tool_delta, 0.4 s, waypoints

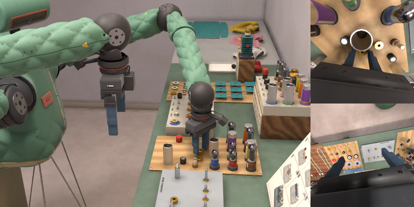R -103 446 879, 0 100 0, 7 0 100, 110. L 139 774 1268, 0 100 0, -74 0 -67, 36. Base. Camera 793, -1 42 91, 100 3 0

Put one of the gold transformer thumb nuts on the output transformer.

R501500500500500500500 L500500503500500500464 B500500500
